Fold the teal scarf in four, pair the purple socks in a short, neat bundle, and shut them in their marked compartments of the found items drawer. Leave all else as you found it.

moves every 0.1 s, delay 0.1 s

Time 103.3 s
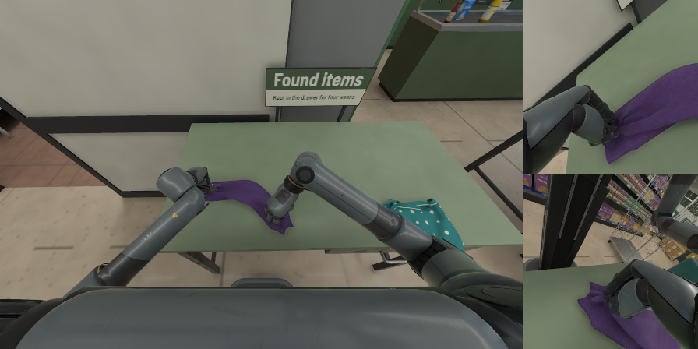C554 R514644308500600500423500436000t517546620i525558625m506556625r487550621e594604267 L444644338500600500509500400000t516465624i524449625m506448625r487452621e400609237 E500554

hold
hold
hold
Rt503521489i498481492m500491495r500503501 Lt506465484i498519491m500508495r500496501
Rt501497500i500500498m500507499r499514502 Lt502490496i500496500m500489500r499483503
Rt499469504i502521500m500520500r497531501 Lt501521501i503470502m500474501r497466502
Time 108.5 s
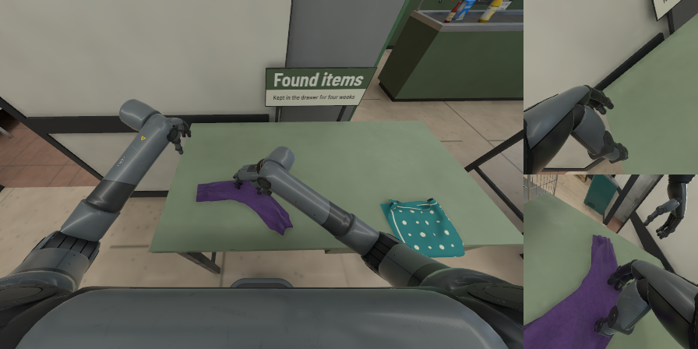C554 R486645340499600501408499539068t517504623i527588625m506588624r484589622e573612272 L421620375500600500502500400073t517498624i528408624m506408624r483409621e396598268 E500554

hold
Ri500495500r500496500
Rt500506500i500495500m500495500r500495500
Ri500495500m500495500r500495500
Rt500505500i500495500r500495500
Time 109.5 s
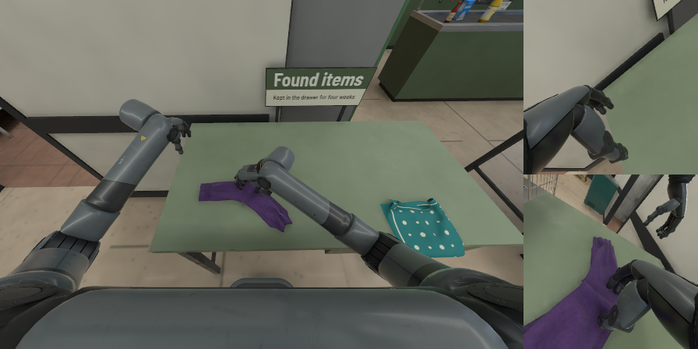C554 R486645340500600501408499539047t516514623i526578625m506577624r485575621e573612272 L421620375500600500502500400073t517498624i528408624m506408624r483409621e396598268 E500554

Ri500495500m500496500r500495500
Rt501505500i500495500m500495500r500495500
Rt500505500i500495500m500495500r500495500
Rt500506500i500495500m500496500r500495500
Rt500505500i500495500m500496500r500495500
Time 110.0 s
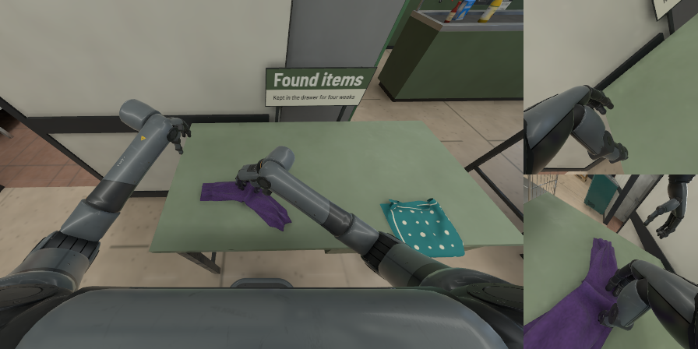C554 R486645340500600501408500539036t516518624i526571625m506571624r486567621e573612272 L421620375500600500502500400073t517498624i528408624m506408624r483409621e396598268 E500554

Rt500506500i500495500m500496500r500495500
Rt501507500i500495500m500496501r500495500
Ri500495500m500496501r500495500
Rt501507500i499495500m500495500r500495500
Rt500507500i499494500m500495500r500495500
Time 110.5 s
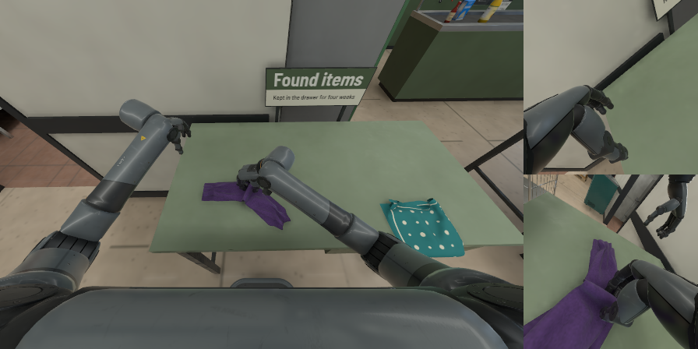C554 R486645340500600501408500539024t517524624i525564625m506564625r486560621e573612272 L421620375500600500502500400073t517498624i528408624m506408624r483409621e396598268 E500554

Rt500507500i499494500m500495500r500495500
Rt500508499i499494499m500495500r500495500
Rt500508499i499493499m500495500r500495500
Rt501508499m500495500r500495500
Ri500495500m500495500r500495500
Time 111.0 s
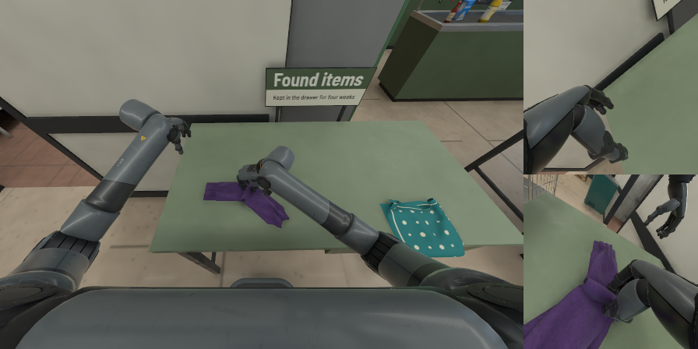C554 R486645340500600501408500539008t516532624i524557625m506557625r487552621e573612272 L421620375500600500502500400073t517498624i528408624m506408624r483409621e396598268 E500554

Rt501501500i499495500m500495500
Ri499494499m500494499
Ri499492498m500494499
Rm500494499r500499500
Rt502519494i499490496m500496497
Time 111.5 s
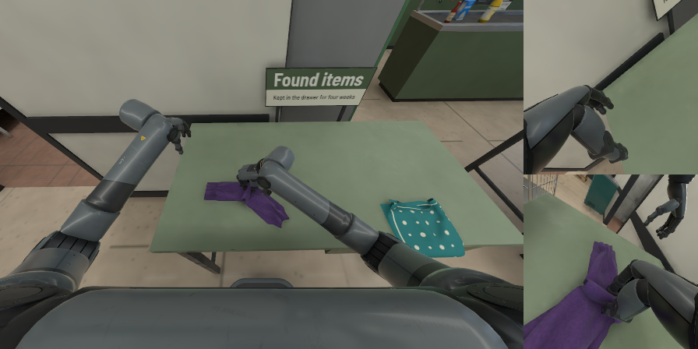C554 R486645340500600501408499539005t516530625i524552625m506552625r487548621e573612272 L421620375500600500502500400073t517498624i528408624m506408624r483409621e396598268 E500554

Rt504534487i499483492m500492495
Rt507543479i498478488m500489493
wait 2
Rt507540480
Ri498477489
Rt507540480
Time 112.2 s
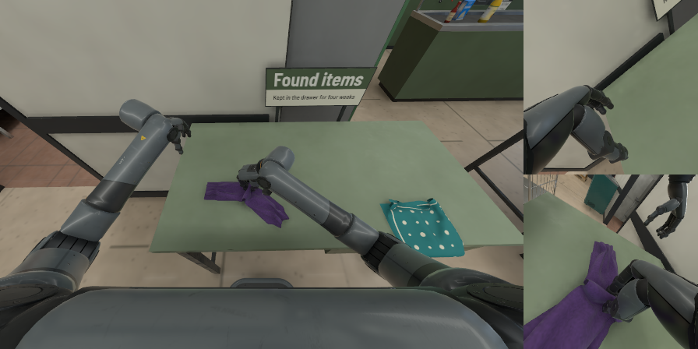C554 R486645340500600501408500539002t515534624i524551625m506553625r487548621e573612272 L421620375500600500502500400073t517498624i528408624m506408624r483409621e396598268 E500554

hold
Rt507541479i498477488m500487493
R501498500
R501487500i498477488
R501476502500501500500
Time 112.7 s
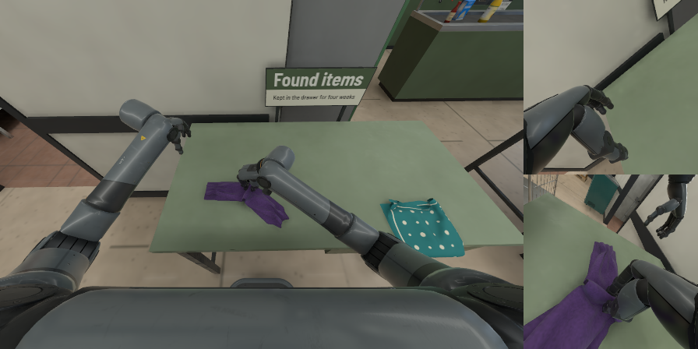C554 R486644339500600500408500539002t515534624i524551625m506553625r487548621e573612272 L421620375500600500502500400073t517498624i528408624m506408624r483409621e396598268 E500554

R500469503
R500465507500503500500e494495512
R500460516500506500500 Le497497500
R499457523499508500500
R499456527499510500500
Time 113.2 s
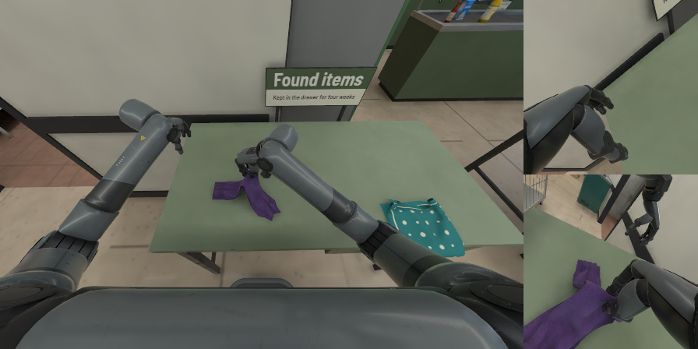C554 R486625345500600500411500545002t515534624i524551625m506553625r487548621e571609278 L421620375500600500502500400073t517498624i528408624m506408624r483409621e396597268 E500554

R499456529500511500500
R500455530501512499500
R500459528501514500500
R500466527501516500500
R500476525502517500500
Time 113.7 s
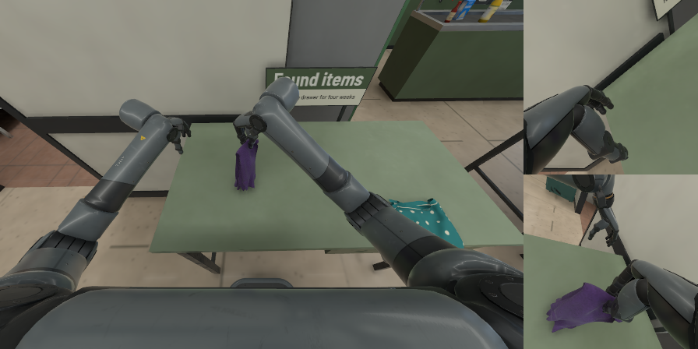C554 R486602360500600500424500565002t515534624i524551625m506553625r487548621e563599292 L421620375500600500502500400073t517498624i528408624m506408624r483409621e396597268 E500554

R499487521502518501500
R500494518502519501500
R500496516502518501500m500486493
R500497515502518500500e494494505
R499497515503518500500t508541480e499489509
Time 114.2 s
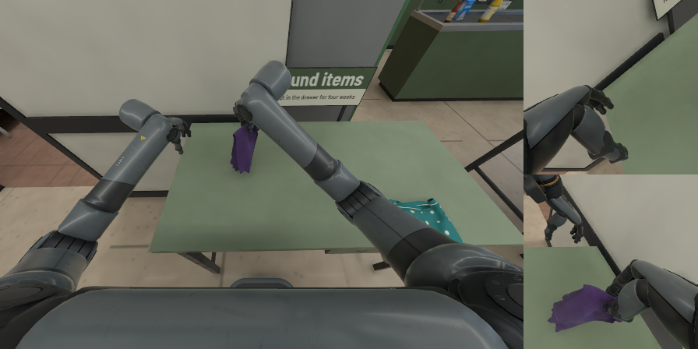C554 R486596371499600503450497587002t514534624i524550625m506553625r487548622e557595297 L421620375500600500502500400073t517498624i528408624m506408624r483409621e396597268 E500554

R500497516503519501500e497489509
R500496516502518501500e493491507
R499497515502518501500e494487509
R499497515502517501500i498477488e495486509
R500497513502515500500e494488508
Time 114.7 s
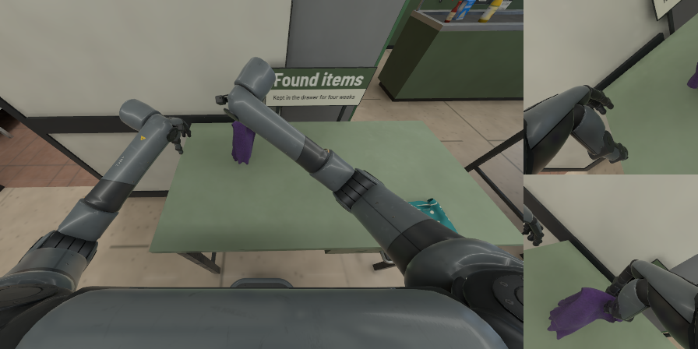C554 R485594380499600507483493598001t513534624i524550625m506554626r487549622e555589301 L421620375500600500502500400073t517498624i528408624m506408624r483409621e396597268 E500554

R500498509501511500500e495491506
R500498506501507500500e497494504
Re499497502
hold
R501500500
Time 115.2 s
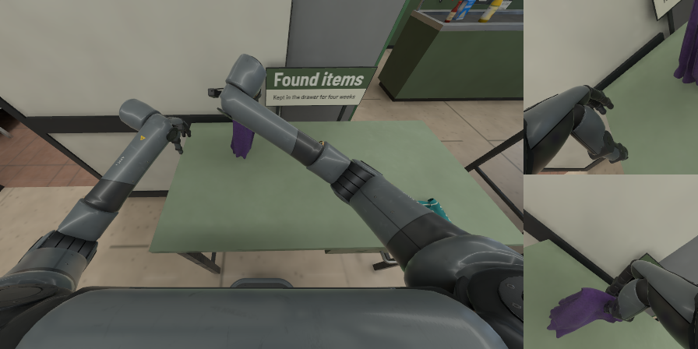C554 R485593384500600509498491600001t513534624i524550625m506554626r487549622e553584304 L421620375500600500502500400073t517498624i528408624m506408624r483409621e396597268 E500554

hold
R500501498
R500507491502500501500
R500515484504500501500
R501523476505500500500
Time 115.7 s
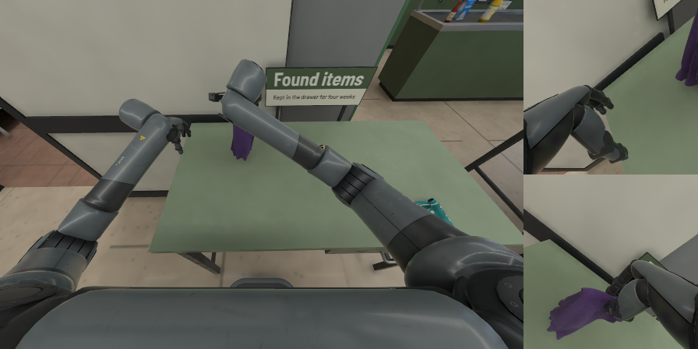C554 R485596381499599511498489599001t513534624i524550625m506554626r487549622e554586303 L421620375500600500502500400073t517498624i528408624m506408624r483409621e396597268 E500554

R501527471506500500500
R501530469506500500500
R500529470506500500500
R500530470507500500500
R500530470507500500500e516517478
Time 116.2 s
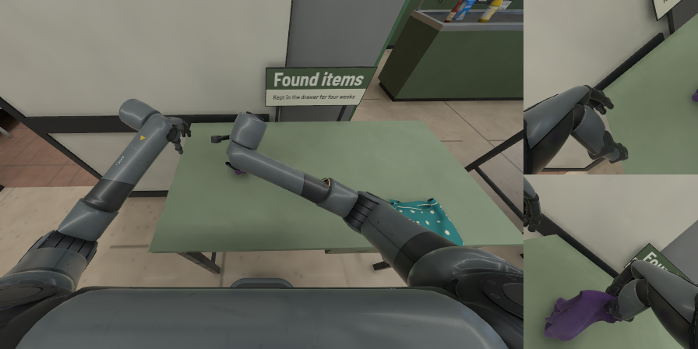C554 R485610366499597523498477597001t513534624i524550625m506554626r487549622e562599293 L421620375500600500502500400073t517498624i528408624m506408624r483409621e395597268 E500554

R501530469506500500500e516514478
R501529469506500500500e514514478
R501530469507500500500e513514478
R500530470507500500500e512512479
R500528472506500500500e510509480
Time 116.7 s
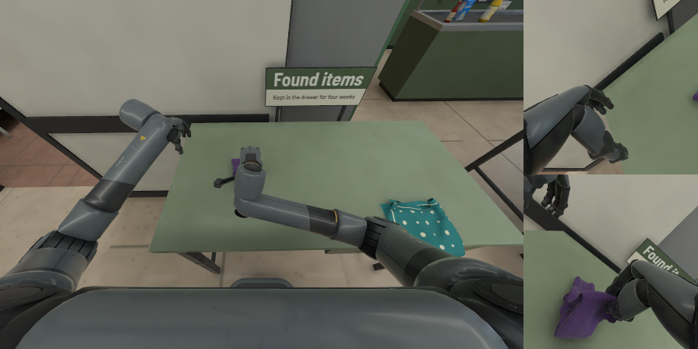C554 R486627350499593536498464593001t513535624i524550625m506554626r487549622e570607280 L421620375500600500502500400073t517498624i528408624m506408624r483409621e396597268 E500554

R500525474505500500500e508508482
R501520477503500500500e506507485
R501515481e504505489
R500512483m500484492e503504491
R500512483500500500500e503504491
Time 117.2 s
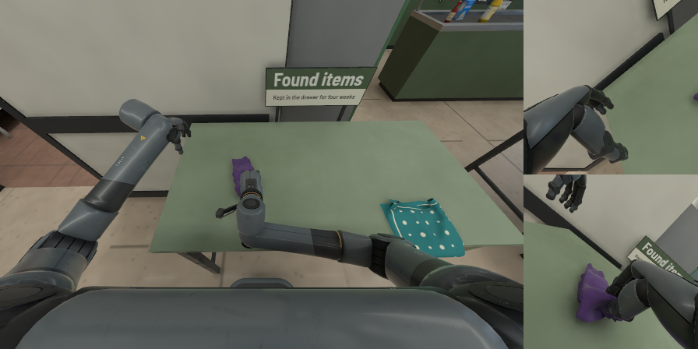C554 R486638338499591542498458591001t513535624i524550625m506554626r487549622e574612272 L421620375500600500502500400073t517498624i528408624m506408624r483409621e395597268 E500554

R501510484e502503491
R501509486e502502492
R500505491
R500502497
R500501500
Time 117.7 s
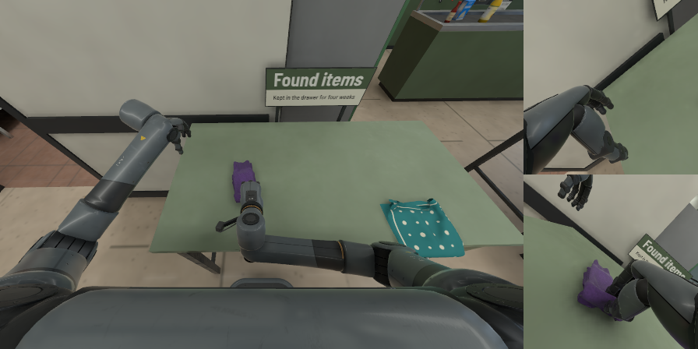C554 R486642331499591542498458591001t513535624i524550625m506554626r487549622e575613267 L421620375500600500502500400073t517498624i528408624m506408624r483409621e395597268 E500554

hold
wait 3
R501500501
hold
hold
hold
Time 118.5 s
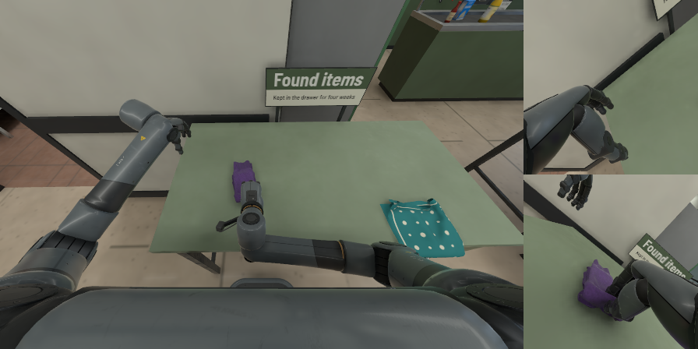C554 R486642331499591542498458591001t513535624i524550625m506554626r487549622e575613267 L421620375500600500502500400073t517498624i528408624m506408624r483409621e396597268 E500554

Rt509536483i498481491m500488493r500501500
Rt506516494i500500499m500502497r499508500
Rt504490500i502520501m500518499r498524500
Rt504479500i502525500m500523499r498526499
Rt503475501i502522499m500520499
Rt501485500i501514498m500510499r499509499
Rt500496500i500505499m500502500
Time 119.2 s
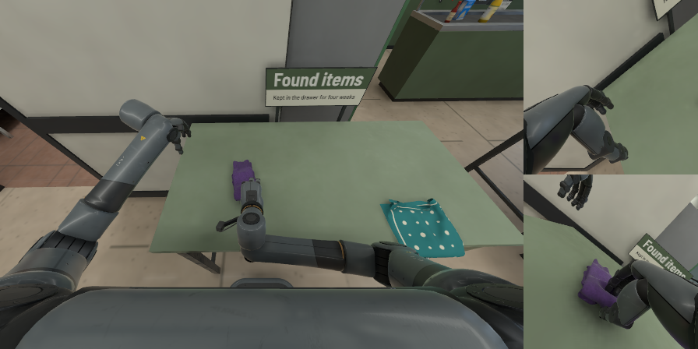C554 R486643331499591542498458591040t517519624i526574625m506576625r485575621e575613267 L421620375500600500502500400073t517498624i528408624m506408624r483409621e396597268 E500554

Ri500501500
hold
hold
R500496496
R500488490
R503482490499500500500
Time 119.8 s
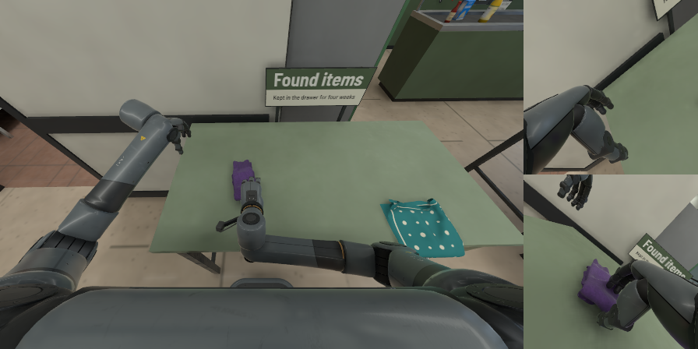C554 R486642330499591542498458591047t517515624i526578625m506578625r485578621e575613267 L421620375500600500502500400073t517498624i528408624m506408624r483409621e396597268 E500554

R508478495496500500500
R516479508492500500500
R525483525487501500500e512491511
R531485536483500499500e513487516
R532485538482500499500e511486517
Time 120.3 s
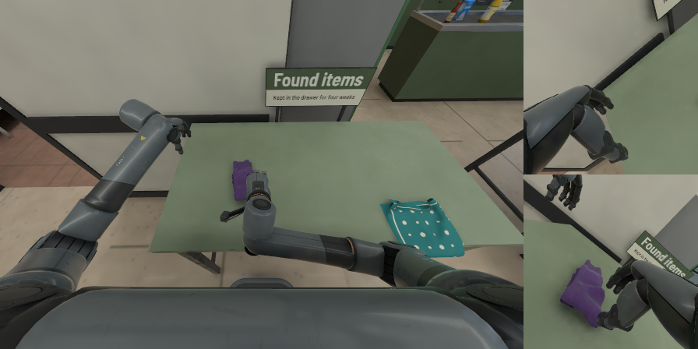C554 R493632333499595531499469595047t517515624i526578625m506578625r485578621e579611268 L421620375500600500502500400073t517498624i528408624m506408624r483409621e396597268 E500554

R534485537484500500500e510486517 L505501498
R536486536485500500500 L513502494
R536488532489500500500 L525503489
R534492524495500500500 L538504485
R533495519498500500500 L546505481
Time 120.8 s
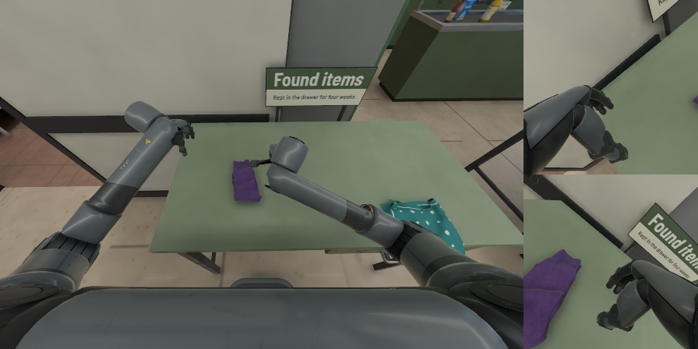C554 R512624351500600502498498600047t517515624i526578625m506578625r485578621e585604276 L427621373500600500502500400073t517498624i528408624m506408624r483409621e397599267 E500554

R532496516 L548505479
R530497515 L547506479
R529498516 L548507480
R529498516 L548507480
R530497515e514490498 L548506480
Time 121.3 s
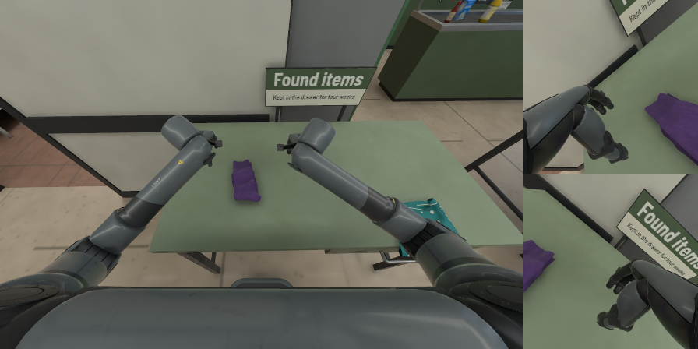C554 R529622361499600500498500600047t517515624i526578625m506578625r485578621e593600275 L453624362500600500502500400073t517498624i528408624m506408624r483409621e405605267 E500554

R529497515 L547505480
R528497515 L546505481
R524497513 L540505484
R518498510 L530504488e513503504
R511499506 L517503492
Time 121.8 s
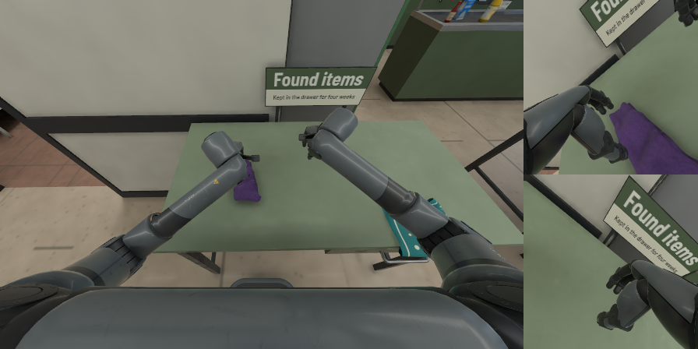C554 R544621369499600500498500600047t517515624i526578625m506578625r485578621e599595274 L477627352499600500502500400073t517498624i528408624m506408624r483409621e416610269 E500554

L506501497
hold
L500500500500500499500
R500500500 L500500500
hold
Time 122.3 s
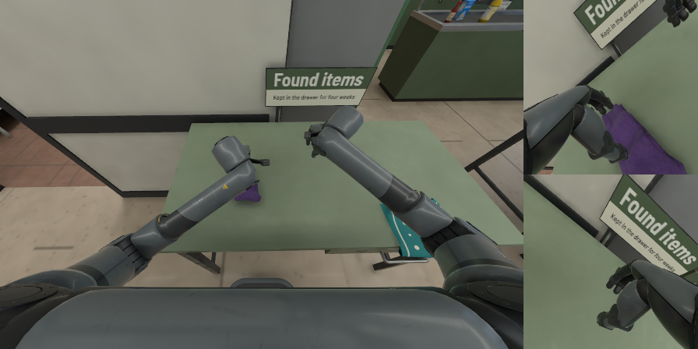C554 R547621370500600500498500600047t517515624i526578625m506578625r485578621e600595274 L482628350500600500502500400073t517498624i528408624m506408624r483408621e418611269 E500554

L499505500500498500500
L498514500500496500500
L498521499500494500500
L497525499500492500500
L497523499500493500500
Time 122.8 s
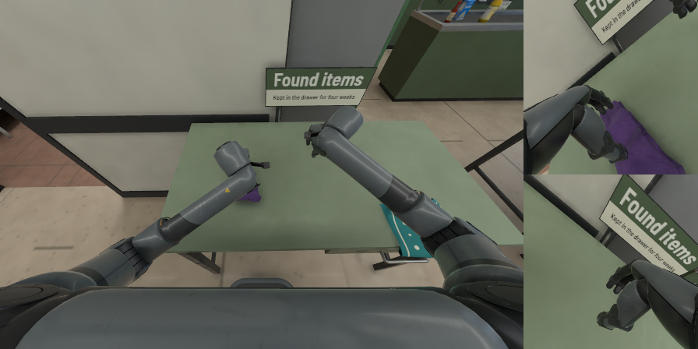C554 R547621370500600500498500600047t517515624i526578625m506578625r485578621e600595274 L482633350500600500507500400073t517498624i528408624m506408624r483408621e419612267 E500554

L498517500500496500500
L499512500500498500500
L500510500
L500510500
L500509500
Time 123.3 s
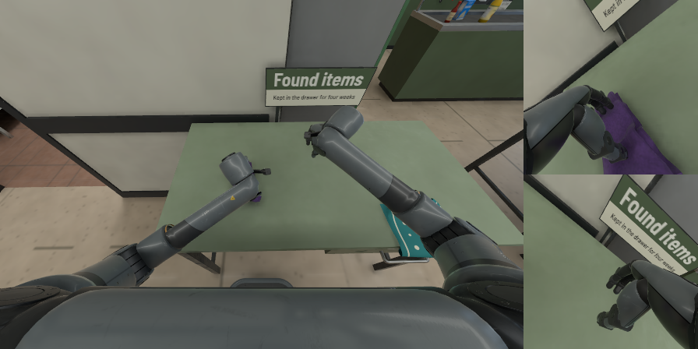C554 R547621370500600500498500600047t517515624i526578625m506578625r485578621e600595274 L481642350500600500515500401073t517498624i528408624m506408624r483408621e420614264 E500554

L500507499
hold
Lt500499500
Lm500500501
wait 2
Lt500495500i499506500m500505500r500505500
hold
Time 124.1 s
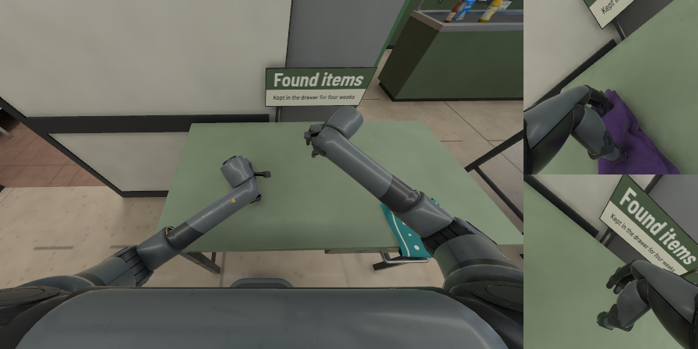C554 R547621370500600500498500600047t517515624i526578625m506578625r485578621e600595274 L481645350500600500515500401073t517498624i528408624m506408625r483409621e420614263 E500554

Lt500495500i499506500m500505500r501505500
Lt500495500i499506500m500505500r500505500
Lt500495500i499506500m500505500r500505500
Lt500495500i499506500m500505500r500505500
Lt500495500i500505500m500505500r500505500
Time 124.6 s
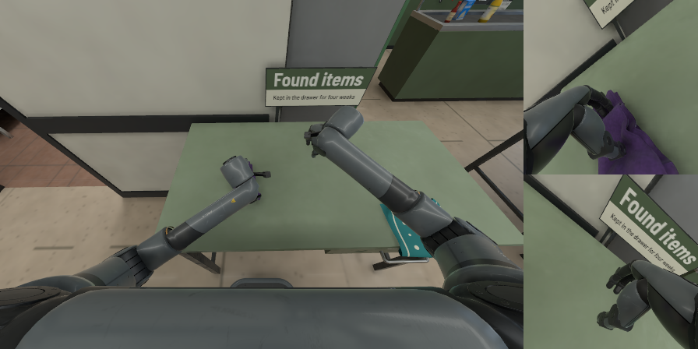C554 R547621370500600500498500600047t517515624i526578625m506578625r485578621e600595274 L481645350500600500515500401059t517492623i527418624m506416625r484416621e420614263 E500554

Lt500495500i500505500m500505500r500505500
Lt500495500i500505500m500505500r500505500
Lt500495500i500504500m500505500r500505500
Lt500495500i500505500m500505500r500505500
Lt500495500m500505500r500505500
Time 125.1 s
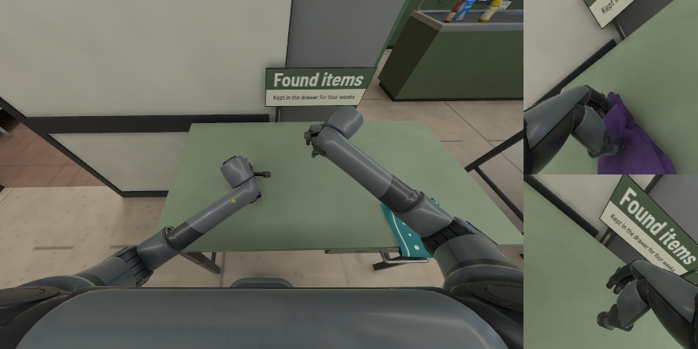C554 R547621370500600500498500600047t517515624i526578625m506578625r485578621e600595274 L481645350500600500515500401047t517487623i526425624m506423625r485424621e420614263 E500554

Lt500495500i500504500m500505500r500505500
Lt500495500i500504500m500505500r500505500
Lt500495500i500504500m500505500r500505500
Lt500495500i500504500m500505500r500505500
Lt500495500i500504500m500505500r500505500
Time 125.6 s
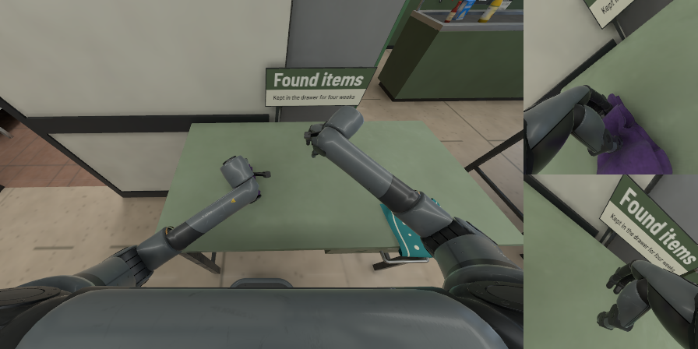C554 R547621370500600500498500600047t517515624i526578625m506578625r485578621e600595274 L481645350500600500515500401035t517482624i526431624m506430625r485431621e420614263 E500554

Lt500495500i500504500m500506500r500505500
Lt500494500i500504500m500506500r500505500
Lt500494500i500505500m500506500r500505500
Lt500494500i500505500m500506500r500505500
Lt500493500i500505500m500506500r500505500
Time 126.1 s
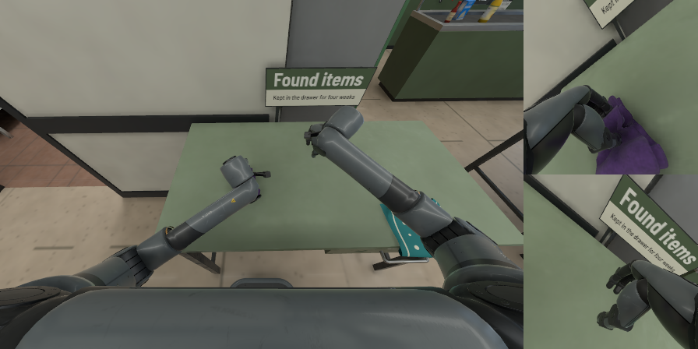C554 R547621370500600500498500600047t517515624i526578625m506578625r485578621e600595274 L481645350500600500515500401023t516476624i525436625m506437625r486439621e420614264 E500554

Lt500493499i500505500m500507499r500505500
Lt501492499i499506500m500507499r500505500
Lt501496499i499506500m500507499r500505500
Li499507499m500507499r500505500
Li499508499m500502499r501506500
